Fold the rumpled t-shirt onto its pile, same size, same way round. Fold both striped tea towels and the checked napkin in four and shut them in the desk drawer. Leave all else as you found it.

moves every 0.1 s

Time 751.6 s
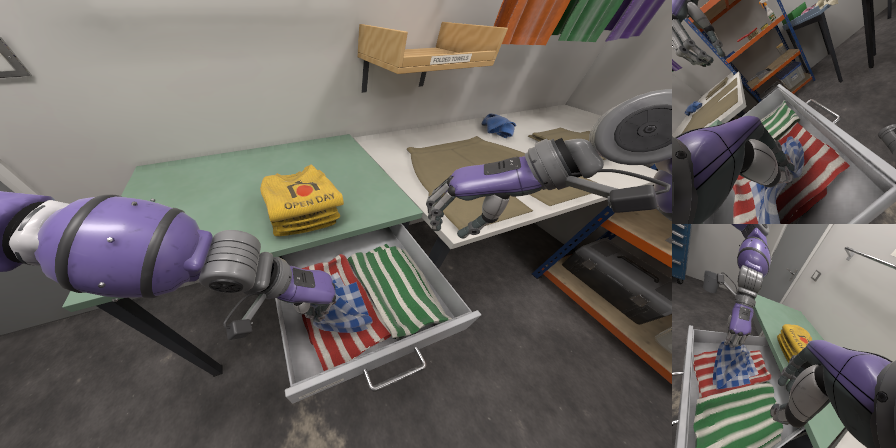C545 R549570314492600504410491542027t515526624i521568625m504568625r488569621e620537247 L489612295500600500403500476000t514460625i522450625m505449626r487453621e399533278 E500545

L504482505500498499500e501487501
L505478507500497499500e501485501
L506475508500497499500
L505474507500497499500
L505474507500497499500
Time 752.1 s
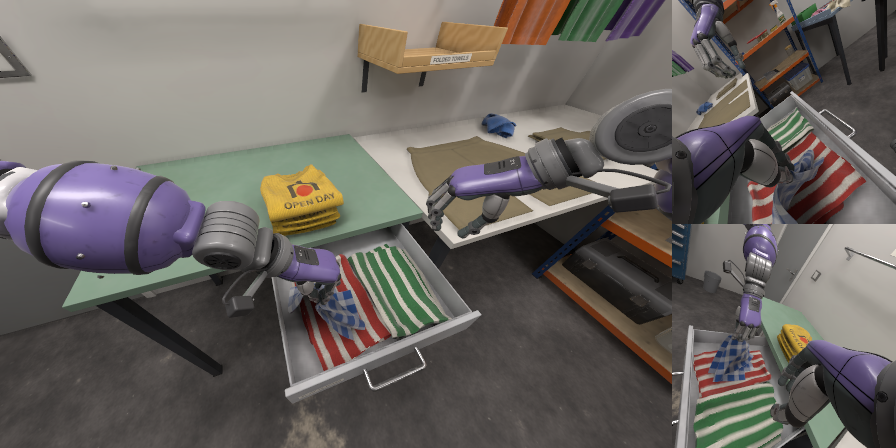C545 R549570314492600504410491542027t515526624i521568625m504568625r488569621e620537247 L492600298502600500404502471000t514460625i522450625m505449626r487453621e400525278 E500545

L505474508501497499500
L505475508501497499500
L504474508500497499500
L504474507500497499500e501483498
L504474508500497498500
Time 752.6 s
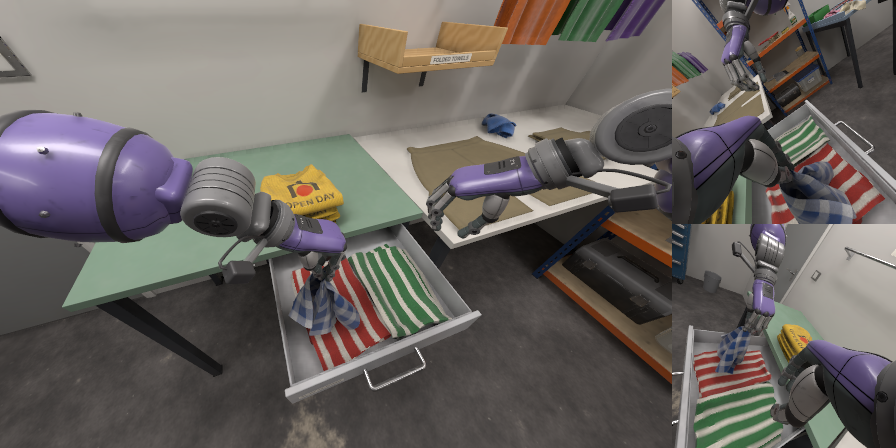C545 R549570314492600504410491542027t515526624i521568625m504568625r488569621e620537247 L494586302504600501406504466000t514460625i522450625m505449626r487453621e400518277 E500545

L504475507500497498500
L503474508501496499500
L502474508501495499500
L502475507501494498500
L502475507502493497500e499488495
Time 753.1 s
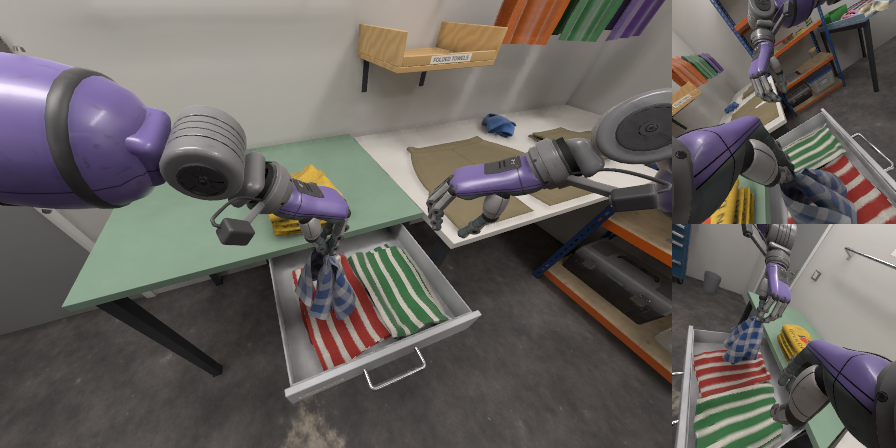C545 R549570314492600504410491542027t515526624i521568625m504568625r488569621e620537247 L496574306506600503409507459000t514460625i522450625m505449626r487453621e400512276 E500545

L503474507502493497500e500485495
L503473508502493497500e499487495
L502475507502493498500
L501475507502493498500
L501474507502493498500
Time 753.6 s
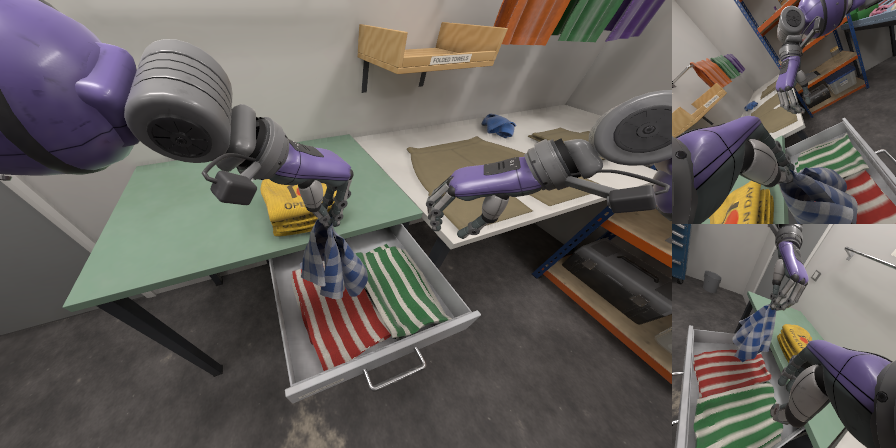C545 R549570314492600504410491542027t515526624i521568625m504568625r488569621e620537247 L497559310511599508416513447000t514460625i522450625m505449626r487453621e400506273 E500545

L502474508502493497500
L502474508502493497500
L501474508502493497500
L501474508502493498500
L501474507501493498500e502495499
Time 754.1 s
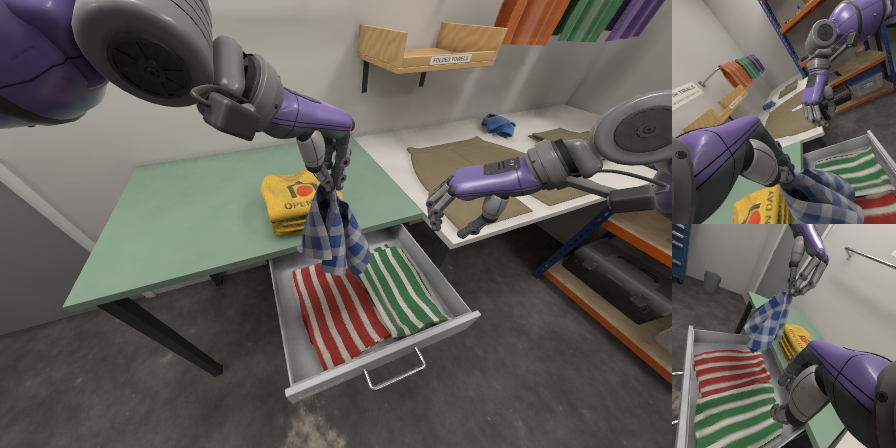C545 R549570314492600504410491542027t515526624i521568625m504568625r488569621e620537247 L498547314514598513424519438000t514460625i522450625m505449626r487453621e401501271 E500545

L501474507501493498500e502496500
L500474508502492497500e502497500
L500475508502493497500m500511494e502499501
L500480506502494498500e502499501
L500485504501496499500
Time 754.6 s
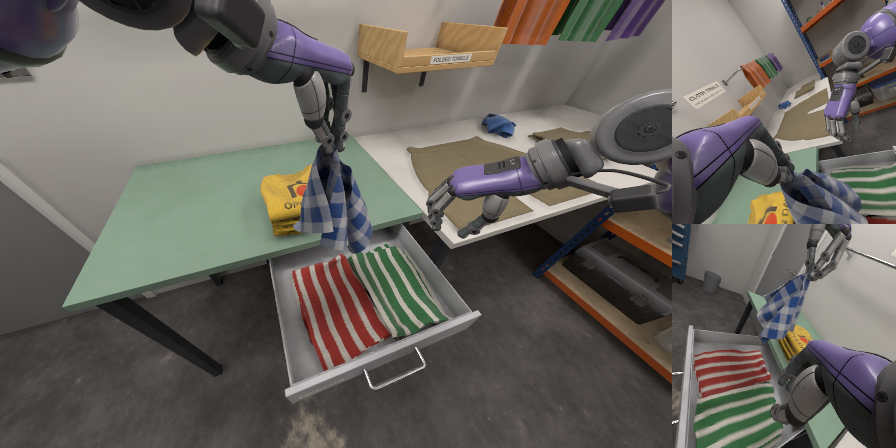C545 R549570314492600504410491542027t515526624i521568625m504568625r488569621e620537247 L498533318516597518434524429000t514459625i522450625m505450626r487453621e402500272 E500545

L500491502501498499500
hold
hold
hold
hold
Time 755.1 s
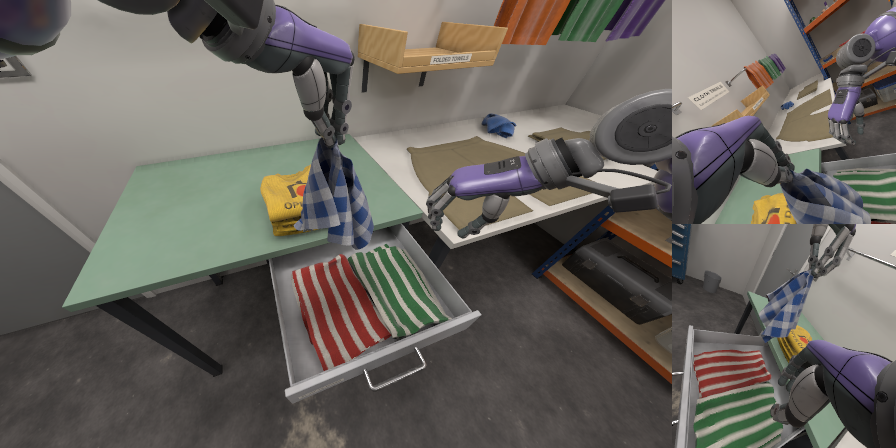C545 R549570314492600504410491542027t515526624i521568625m504568625r488569621e620537247 L498531319517597518435525428000t514459625i522450625m505450626r487453621e402499271 E500545

hold
B500501501
B499505502
B498510505
B498516508
